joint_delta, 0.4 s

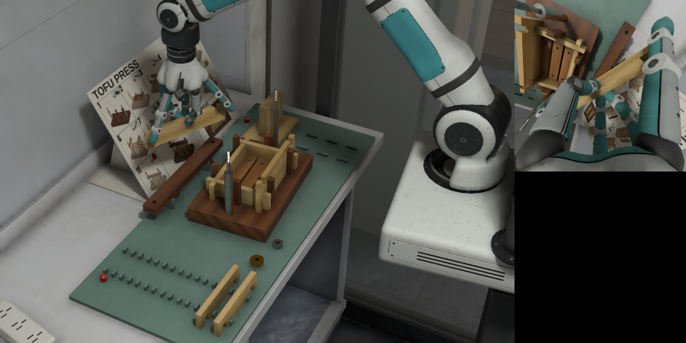R joints 6 35 87 0 58 26, 660 -57 1000, 0 1 -100, 85 -53 0, 7, tips 0 -13 146, 100 -32 140, 6 9 146, -6 9 146, -100 -32 140. Torso joints 701. Base. Camera 10 1234 1960, 28 -74 -61, -94 -35 0

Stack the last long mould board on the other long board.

R570425637498439165497t500524483i500500500m488482486r512482486l499500500 B500500500
